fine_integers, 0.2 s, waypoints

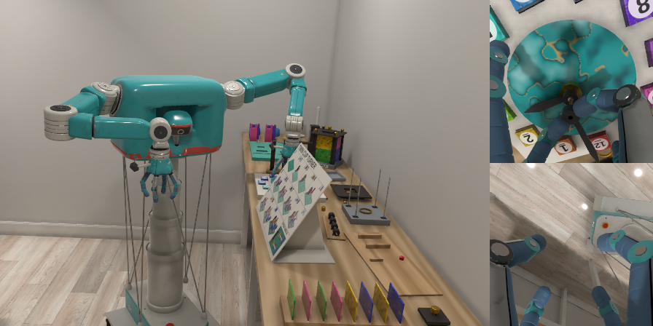R 410 -197 127, 0 0 -100, -78 62 0, 67, tips 0 -40 123, 41 0 123, 0 40 123, -40 0 123. L 261 449 74, 0 -1 -100, -99 15 0, 10, tips 0 12 110, 77 0 121, 0 -12 110, -75 0 121. Base. Camera 1711 -724 665, -80 52 -29, 53 85 6
41032,-19676,12684,-13588,28261,27,6673,0,-4029,12322,4082,0,12305,0,3984,12258,-4011,0,12286,26056,44908,7430,20443,-23842,105,1041,0,1186,11033,7673,0,12126,0,-1195,11013,-7486,0,12149,0,0,0

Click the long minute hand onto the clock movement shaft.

41019,-19676,12689,-13589,28263,29,6696,0,-4028,12327,4024,0,12336,0,4017,12263,-3973,0,12291,26019,44890,5881,20445,-23841,107,0,0,734,10769,7639,0,12142,0,-567,10584,-7568,0,12115,-20,0,-1
